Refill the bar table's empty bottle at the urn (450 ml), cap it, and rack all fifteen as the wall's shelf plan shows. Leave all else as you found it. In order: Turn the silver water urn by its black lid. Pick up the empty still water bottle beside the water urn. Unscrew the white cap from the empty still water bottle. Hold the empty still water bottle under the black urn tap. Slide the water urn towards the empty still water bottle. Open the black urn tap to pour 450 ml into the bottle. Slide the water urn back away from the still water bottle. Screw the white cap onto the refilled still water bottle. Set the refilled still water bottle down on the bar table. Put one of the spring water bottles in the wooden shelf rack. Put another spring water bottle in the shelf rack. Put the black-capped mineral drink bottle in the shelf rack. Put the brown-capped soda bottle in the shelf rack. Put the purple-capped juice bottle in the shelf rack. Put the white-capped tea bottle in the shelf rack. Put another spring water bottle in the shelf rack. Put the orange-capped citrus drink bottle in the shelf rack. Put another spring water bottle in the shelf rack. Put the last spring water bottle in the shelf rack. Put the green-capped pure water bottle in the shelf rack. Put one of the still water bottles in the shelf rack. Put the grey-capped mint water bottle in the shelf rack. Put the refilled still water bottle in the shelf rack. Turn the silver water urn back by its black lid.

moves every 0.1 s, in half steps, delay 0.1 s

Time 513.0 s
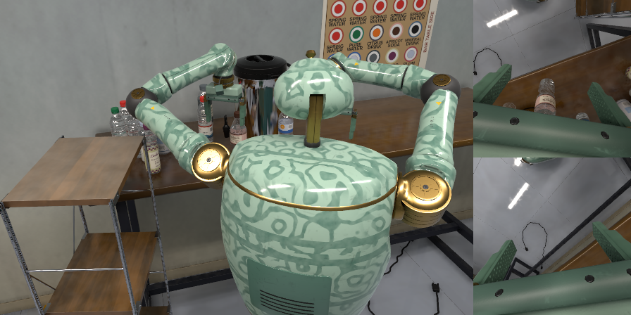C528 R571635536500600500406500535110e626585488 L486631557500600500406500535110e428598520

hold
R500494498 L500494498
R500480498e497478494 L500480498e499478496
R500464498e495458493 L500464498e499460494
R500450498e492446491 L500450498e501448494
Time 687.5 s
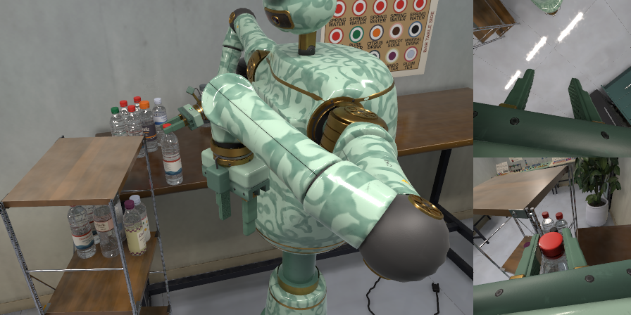C528 R432635558413524457456500590029e504557601 L496605384500600500567500426050e542570332

hold
hold
hold
hold
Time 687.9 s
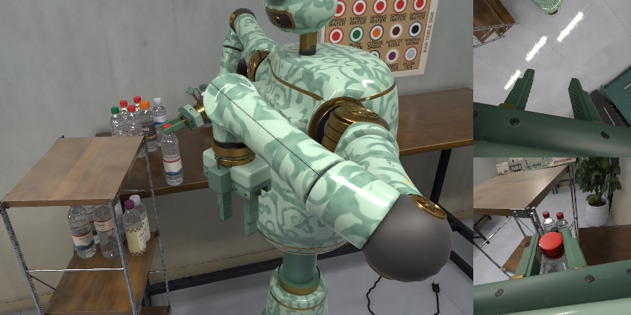C528 R432636558413524457456500590029e504557601 L496605384500600500567499426050e542570332

hold
hold
hold
R502512477500502500500
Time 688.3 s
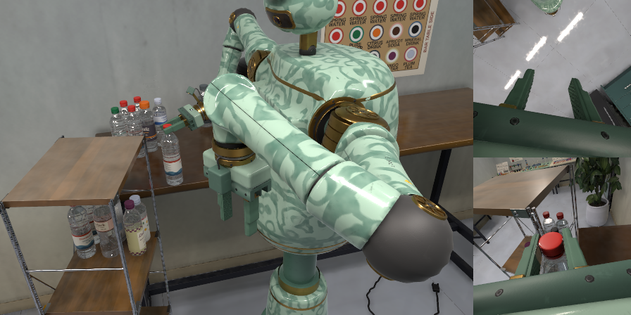C528 R432635557413524457456500590029e504557601 L496605384500600500567500426050e542570332

R502528451500506500500
R502544427498508500500
R501552411500510500500
R499554399500510500500
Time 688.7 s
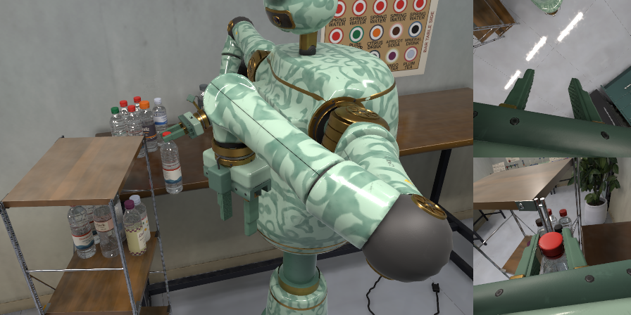C528 R432643546411524461460500592030e500573602 L496605384500600500567499426050e542570332

R498552391500508500500
R496548389500506500500
R495546387500506500500
R495544387500508500500
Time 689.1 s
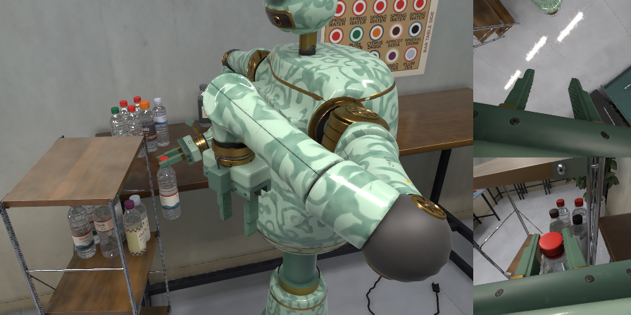C528 R431654524409524467466500594030e494602597 L496605384500600500567499426050e542570332

R494544388500510500500
R494542388500512500500
R494542390500514500500e483614397
R493540396500514500500
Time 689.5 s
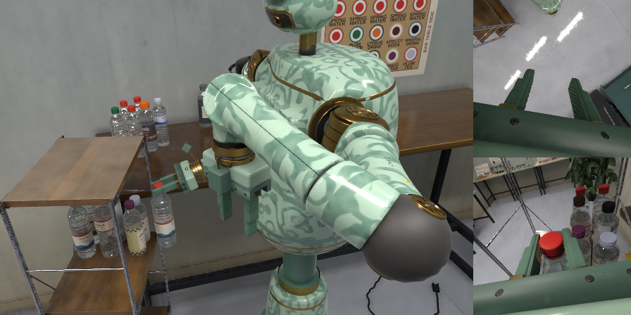C528 R429664500406524475474500597030e491630578 L496605384500600499567499426050e542570332

R494534404498512500500
R495526424498510500500
R497518446500508500500
R500508474
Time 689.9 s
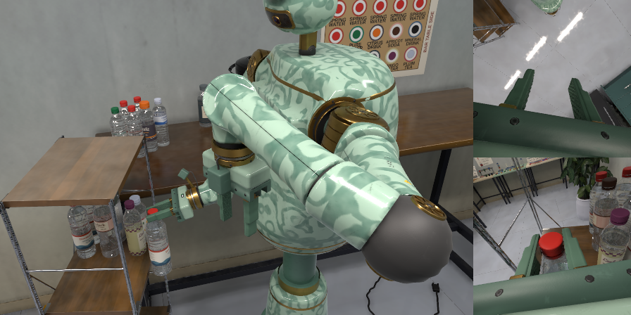C528 R428671483404524483482500598030e490642562 L496605384500600500567499426050e542570332

hold
R502498502
hold
hold
